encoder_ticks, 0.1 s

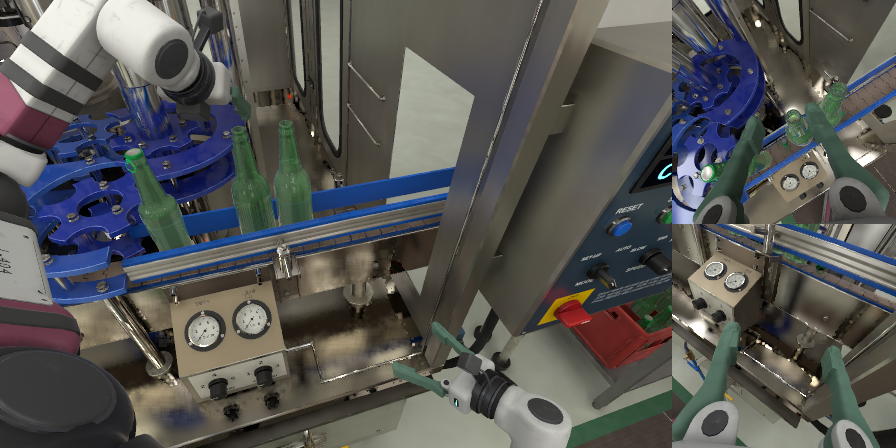R joints 18 -6 49 -101 58 -108, 473 57 981, 31 91 -29, 95 -32 0, 100. L joints 37 80 95 -123 87 33, 514 460 1337, 66 31 -68, 42 -91 -1, 52. Torso joints 933. Head 29 43. Camera 123 38 1591, 64 35 -68, 48 -88 0
2257,1982,2601,900,2710,821,100,2466,2955,3126,644,3043,2428,52,933,2374,2538

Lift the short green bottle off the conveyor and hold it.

2256,1982,2603,899,2710,822,100,2418,3015,3024,794,2953,2268,52,933,2375,2537
